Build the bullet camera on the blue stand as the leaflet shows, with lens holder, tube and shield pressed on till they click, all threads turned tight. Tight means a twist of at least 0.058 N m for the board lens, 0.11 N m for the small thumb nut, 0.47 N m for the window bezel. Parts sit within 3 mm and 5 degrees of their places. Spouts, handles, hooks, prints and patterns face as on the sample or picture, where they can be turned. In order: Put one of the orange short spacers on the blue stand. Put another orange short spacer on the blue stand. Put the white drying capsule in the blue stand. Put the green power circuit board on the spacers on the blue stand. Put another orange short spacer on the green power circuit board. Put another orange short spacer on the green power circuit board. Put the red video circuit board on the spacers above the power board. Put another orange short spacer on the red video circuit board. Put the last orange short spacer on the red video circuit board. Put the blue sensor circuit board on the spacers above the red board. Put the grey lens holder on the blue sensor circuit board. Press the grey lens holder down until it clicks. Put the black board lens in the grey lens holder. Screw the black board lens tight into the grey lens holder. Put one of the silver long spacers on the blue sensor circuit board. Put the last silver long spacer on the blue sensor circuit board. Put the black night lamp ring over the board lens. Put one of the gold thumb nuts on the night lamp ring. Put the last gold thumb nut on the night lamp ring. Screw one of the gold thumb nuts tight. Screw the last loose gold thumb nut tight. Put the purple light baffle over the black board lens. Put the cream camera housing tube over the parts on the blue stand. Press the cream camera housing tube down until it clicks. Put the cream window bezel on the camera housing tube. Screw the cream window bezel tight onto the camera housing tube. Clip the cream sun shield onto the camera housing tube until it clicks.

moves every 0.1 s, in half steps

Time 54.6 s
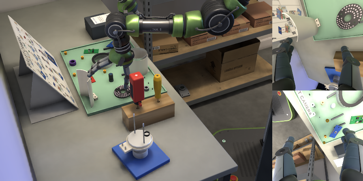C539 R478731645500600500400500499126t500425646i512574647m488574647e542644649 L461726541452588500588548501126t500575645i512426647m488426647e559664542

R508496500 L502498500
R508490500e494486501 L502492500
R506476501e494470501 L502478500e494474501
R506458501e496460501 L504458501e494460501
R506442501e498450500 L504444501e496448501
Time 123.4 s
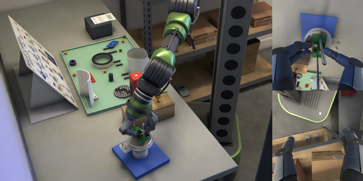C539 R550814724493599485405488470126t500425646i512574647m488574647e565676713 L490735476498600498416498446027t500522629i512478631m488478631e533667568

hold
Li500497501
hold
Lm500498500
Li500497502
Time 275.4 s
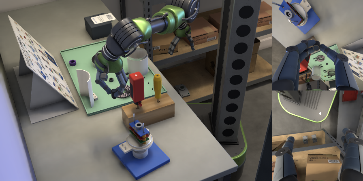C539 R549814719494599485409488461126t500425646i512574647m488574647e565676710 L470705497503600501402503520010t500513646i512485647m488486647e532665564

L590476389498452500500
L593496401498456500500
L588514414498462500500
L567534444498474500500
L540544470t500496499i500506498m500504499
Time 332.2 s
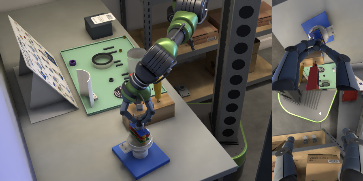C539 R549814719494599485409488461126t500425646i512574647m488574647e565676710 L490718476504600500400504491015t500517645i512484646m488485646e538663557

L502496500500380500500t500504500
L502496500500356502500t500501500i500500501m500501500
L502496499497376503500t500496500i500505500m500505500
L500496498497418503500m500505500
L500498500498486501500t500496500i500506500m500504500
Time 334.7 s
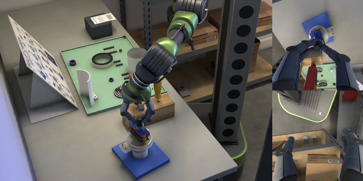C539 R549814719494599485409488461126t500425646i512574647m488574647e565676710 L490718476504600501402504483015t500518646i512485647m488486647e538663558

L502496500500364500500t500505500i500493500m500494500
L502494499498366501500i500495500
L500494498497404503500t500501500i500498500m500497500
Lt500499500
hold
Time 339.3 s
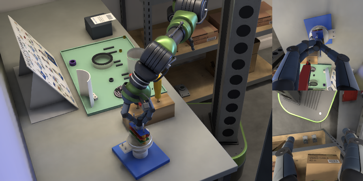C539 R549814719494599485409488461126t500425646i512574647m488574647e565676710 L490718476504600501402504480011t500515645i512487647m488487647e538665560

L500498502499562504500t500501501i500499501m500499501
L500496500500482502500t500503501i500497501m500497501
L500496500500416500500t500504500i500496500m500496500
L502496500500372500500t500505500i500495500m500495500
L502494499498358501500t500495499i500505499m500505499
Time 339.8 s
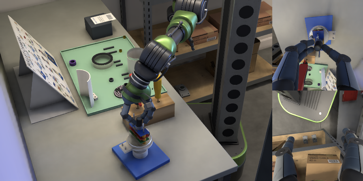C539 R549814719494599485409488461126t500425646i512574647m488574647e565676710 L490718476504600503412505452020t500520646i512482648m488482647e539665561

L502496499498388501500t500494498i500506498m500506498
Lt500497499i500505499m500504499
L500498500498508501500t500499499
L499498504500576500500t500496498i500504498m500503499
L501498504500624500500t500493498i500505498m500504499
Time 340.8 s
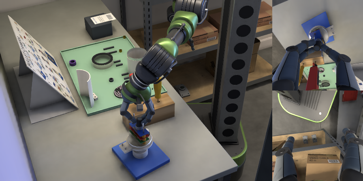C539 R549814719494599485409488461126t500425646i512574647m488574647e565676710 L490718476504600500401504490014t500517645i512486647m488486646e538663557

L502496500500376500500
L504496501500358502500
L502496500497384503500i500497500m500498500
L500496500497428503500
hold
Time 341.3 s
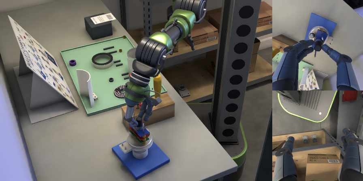C539 R549814719494599485409488461126t500425646i512574647m488574647e565676710 L490718476502600503435503424021t500520645i512481647m488482646e538667565

Lm500499500
hold
hold
hold
L497496503500496500500
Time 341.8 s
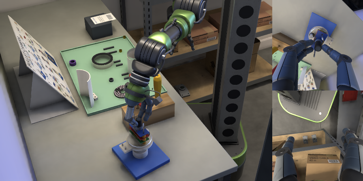C539 R549814719494599485409488461126t500425646i512574647m488574647e565676710 L490718476502600503437503423022t500520645i512481647m488481646e538667565

L494496501500492500500
hold
hold
hold
hold
L501496502500498500500
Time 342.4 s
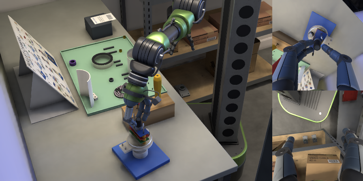C539 R549814719494599485409488461126t500425646i512574647m488574647e565676710 L489718475502600503439503420022t500520645i512481647m488481646e538667565

L502496500500496500500t500497500i500505499m500504500
Lt500496500
L500498500t500496500i500505500m500505500
Lt500496500i500504500m500505500
Lt500496500i500504500m500504500
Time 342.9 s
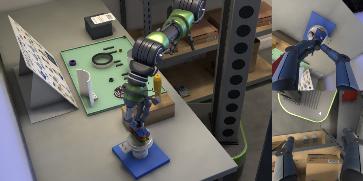C539 R549814719494599485409488461126t500425646i512574647m488574647e565676710 L489718475502600503441503419013t500516645i512485647m488486646e537667565

Lt500499499i500501499m500501499
L501498502500508500500t500497499i500502499m500501499
L501498502500548500500
L501498502500592500500t500495499i500505499m500503500
L501498504500628500500
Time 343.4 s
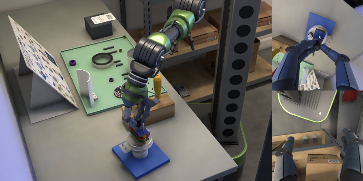C539 R549814719494599485409488461126t500425646i512574647m488574647e565676710 L489718475503600503426504433011t500514645i512485647m488487646e538666563

L501498504500638502500t500497499i500504499
L501498502499608504500t500500499i500501500m500499500
L500498502499560504500t500501500i500500499m500497500
L500496500500484502500t500503500i500498499m500495500
L502496500500420500500t500504500i500497499m500495500
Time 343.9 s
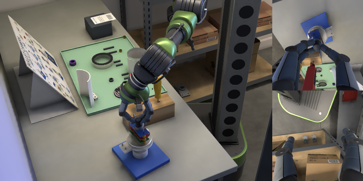C539 R549814719494599485409488461126t500425646i512574647m488574647e565676710 L489718475503600501401503487013t500516645i512484647m488487646e538663557

L504496501500376500500i500497500m500495500
L504494501498364501500t500496500i500504500m500504500
L500496500497394503500t500496500i500504500m500504500
L500496498497442503500i500505500
L498498500498516501500t500501500i500502500m500500501
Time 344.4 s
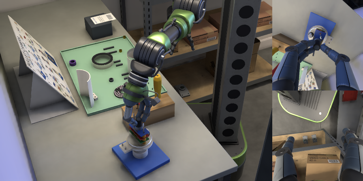C539 R549814719494599485409488461126t500425646i512574647m488574647e565676710 L489717475502600503436503423012t500515645i512485646m488487646e538667564

L500498502500580500500t500497499m500501499
L501498504500624500500t500494498i500503499m500504499
L501498504500638500500t500495499i500502499m500503499
L501498502500608502500t500500499i500501500m500500501
L500498502499560504500t500503501i500499500m500497501
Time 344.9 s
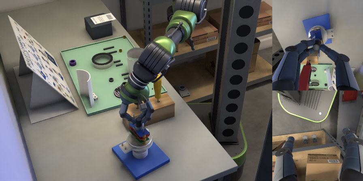C539 R549814719494599485409488461126t500425646i512574647m488574647e565676710 L489718475504600501402504481011t500514645i512484647m488488646e538663558

L500496500500484502500t500504501i500499500m500495501
L502496500500418500500t500505501i500497500m500495500
L502496500500374500500t500504500i500497500m500496500
L504496501498364501500t500502500i500497500m500496500
L502494500497394503500
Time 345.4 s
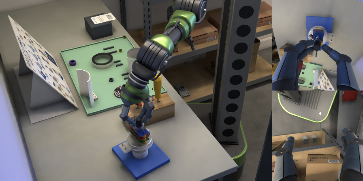C539 R549814719494599485409488461126t500425646i512574647m488574647e565676710 L489718475504600503420505440021t500520646i512482647m488482647e538666562

L502496500497434503500
hold
hold
hold
hold
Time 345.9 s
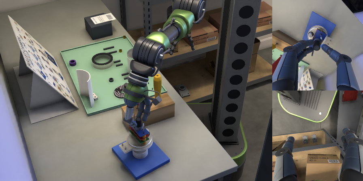C539 R549814719494599485409488461126t500425646i512574647m488574647e565676710 L489718475501600503441503419022t500520646i512481647m488480647e538667565

hold
L501496502500506500500
L501498502500510500500
L502498500500510500500t500495500i500506500m500506500
L502498500
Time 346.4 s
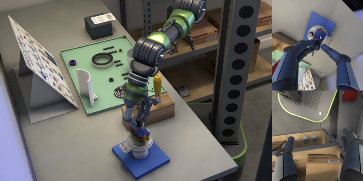C539 R549814719494599485409488461126t500425646i512574647m488574647e565676710 L489718475502600503437503422018t500518646i512483647m488483647e538667565

Lt500494500i500506500m500506500
Lt500494500i500506500m500506500
Lt500499500i500501500m500506500
Lt500498499i500503499m500503499
Lm500502498
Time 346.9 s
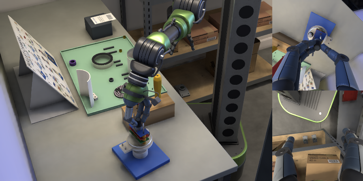C539 R549814719494599485409488461126t500425646i512574647m488574647e565676710 L489717475502600503437503423011t500515646i512486647m488487648e538667564

hold
Li500501499m500501499
hold
hold
L501494502
L501492502
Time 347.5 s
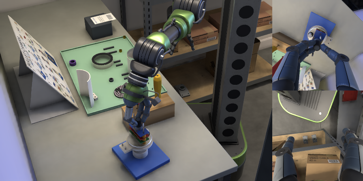C539 R549814719494599485409488461126t500425646i512574647m488574647e565676710 L489717475502600503437503423012t500515646i512486647m488486647e538667564

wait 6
L503496503
hold
hold
hold
L502500500
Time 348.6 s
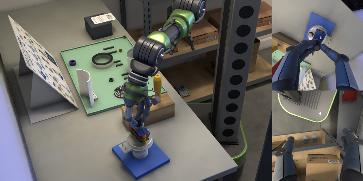C539 R549814719494599485409488461126t500425646i512574647m488574647e565676710 L489717475502600503437503423012t500515646i512486647m488486647e538667564

L502502500
Lt500499500i500501500m500501500
L501500502t500501500i500499500m500499500
Lt500502500i500498500m500498500
Lt500504500i500496500m500496500
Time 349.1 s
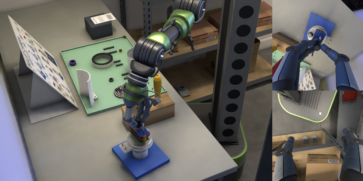C539 R549814719494599485409488461126t500425646i512574647m488574647e565676710 L489717475502600503437503423014t500516646i512485647m488485647e538666564

Lt500505500i500495500m500495500
Lt500505500i500495500m500495500
hold
Li500499500
hold
hold
Lt500499500
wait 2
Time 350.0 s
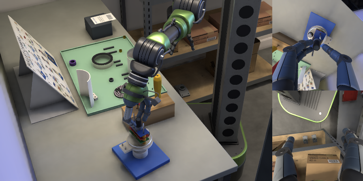C539 R549814719494599485409488461126t500425646i512574647m488574647e565676710 L489717475502600503437503423024t500521646i512480647m488480647e538666564

L503484503
L503470503
L501462502
L501462502
L501472502
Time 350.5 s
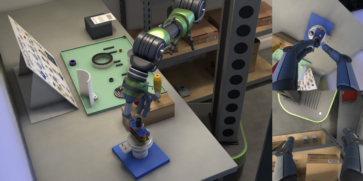C539 R549814719494599485409488461126t500425646i512574647m488574647e565676710 L489712475502600503437503423024t500521646i512480647m488480647e537666564

hold
hold
hold
hold
L495484521496518493500t500499500i500501500m500501500
L484470541493538486500
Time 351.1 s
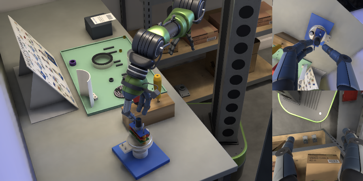C539 R549814719494599485409488461126t500425646i512574647m488574647e565676710 L489710476503600502434504425023t500521646i512480647m488480647e537666564

L466462568492558480500
L447460586493572478500
L429470601496580481500
L419478608498584483500
L414488613501584486500
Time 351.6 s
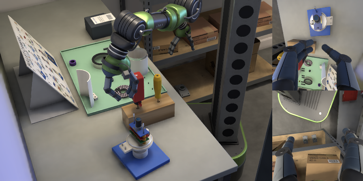C539 R549814719494599485409488461126t500425646i512574647m488574647e565676710 L477704493516598492406512467022t500520646i512481647m488480647e534668571

L415496618503582488500
L418504621505580489500
L420510623506578491500
L425514626508576494500
L431518628507574496500
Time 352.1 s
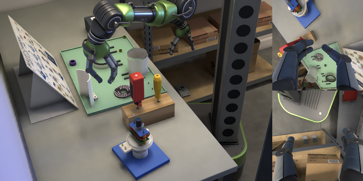C539 R549814719494599485409489461126t500425646i512574647m488574647e565676710 L460706518517598486404520522022t500520646i512481647m488480647e530669577

L437522629507572497500
L444524633507570497500
L452528635509568498500
L458530636509568498500
L466532638509566498500
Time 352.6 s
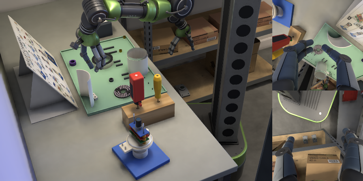C539 R549814719494599485409488461126t500425646i512574647m488574647e565676710 L448711544511598483427520565022t500520646i512481647m488480647e528671585

L474536640509566498500
L484538640511566498500
L494540638511566498500
L503542638510564500500
L513544639510562500500
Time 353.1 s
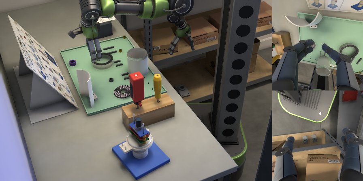C539 R549814719494599485409488461126t500425646i512574647m488574647e565676710 L446720572505599485464515592022t500520646i512481647m488480647e530672592

L523546637510562500500
L533548633509562498500
L544550627509560498500
L553554623509560498500
L565556616509558498500
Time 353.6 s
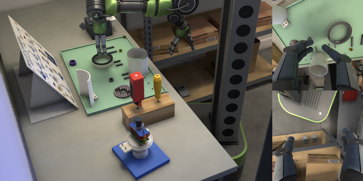C539 R549814719494599485409488461126t500425646i512574647m488574647e565676710 L453730599501599490506510599022t500520646i512481647m488480647e536674599

L577556610509558498500
L587556601507556497500
L596556592506556499500
L603556578504552499500
L606554564504550499500
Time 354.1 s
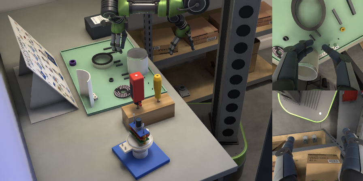C539 R549814719494599485409488461126t500425646i512574647m488574647e565676710 L471742618498600493544507590022t500520646i512481647m488480647e548676603

L594544547502540499500
L573532529502530499500
L545518517500518498500
L523510507
L508502502500504500500
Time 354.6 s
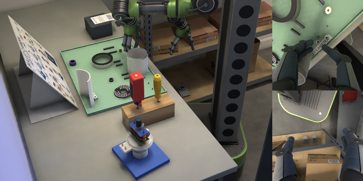C539 R549814719494599485409488461126t500425646i512574647m488574647e565676710 L482747623498600494558506581022t500520646i512481647m488480647e557677602

hold
hold
hold
L502500500
hold
L502500500
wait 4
L502500499
hold
L500502498
L500500498
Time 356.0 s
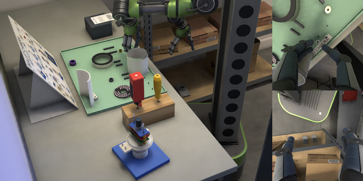C539 R549814719494599485409488461126t500425646i512574647m488574647e565676710 L482747623498600495559506581022t500520646i512481647m488480647e558677602

hold
hold
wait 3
L502514499
L502528499
L502534499
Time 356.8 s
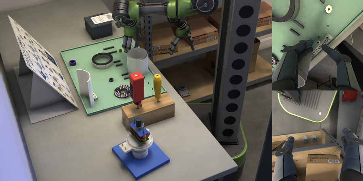C539 R549814719494599485409488461126t500425646i512574647m488574647e565676710 L482749623498600495559506581022t500520646i512481647m488480647e557677602

L502530499
L502526499
L502522500
hold
L502508500
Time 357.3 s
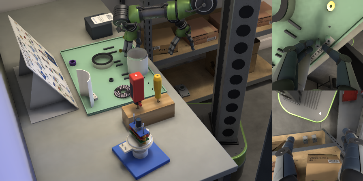C539 R549814719494599485409488461126t500425646i512574647m488574647e565676710 L482755623498600495559506581022t500520646i512481647m488480647e556677602

hold
hold
hold
Lt500494500i500506500m500506500
hold
Lt500494500i500506500m500506500
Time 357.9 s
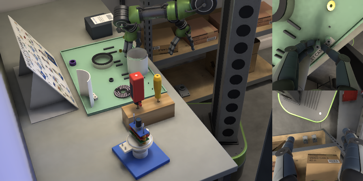C539 R549814719494599485409488461126t500425646i512574647m488574647e565676710 L482755623498600495559506581015t500516646i512484647m488484647e556677602

Lt500494499i500506499m500506499
Lt500494500i500506500m500506500
Lt500494500i500506500m500506500
Lt500500499i500500499m500505500
Lt500498499i500503499
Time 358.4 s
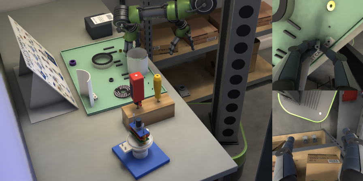C539 R549814719494599485409488461126t500425646i512574647m488574647e565676710 L482755623498600495559506581004t500511646i512488648m488492647e556677602

Lt500496498i500505498m500501499
Lt500495499
hold
hold
L500486500
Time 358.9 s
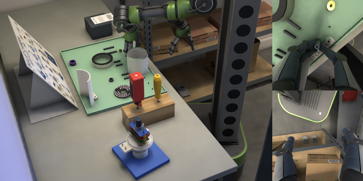C539 R549814719494599485409488461126t500425646i512574647m488574647e565676710 L482755623498600495559506581003t500510646i512488648m488493646e556677602

L502478500
L502478500
L502486499
hold
hold
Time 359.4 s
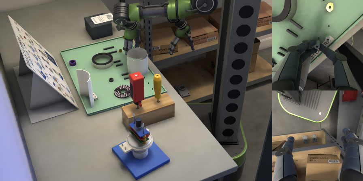C539 R549814719494599485409488461126t500425646i512574647m488574647e565676710 L482752623498600495559506581003t500510646i512488648m488493646e557677602

hold
L485484492502490500500
L465468482502480499500
L443448464502466500500
L426438446501456502500
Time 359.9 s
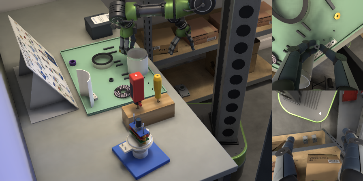C539 R549814719494599485409488461126t500425646i512574647m488574647e565676710 L476747620499600495549505587003t500510646i512488648m488493646e554677602

L418432428499448506500
L417432415496444507500
L422434404491442510500
L430440397489440510500
L436442388487438513500
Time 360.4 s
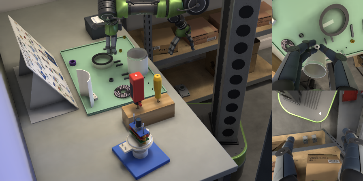C539 R549814719494599485409488461126t500425646i512574647m488574647e565676710 L460734601496599491511510599003t500510646i512488648m488493646e547676601

L445446384487438513500
L452446380486438515500
L459450375486438515500
L466452373486438515500
L473452370484438515500
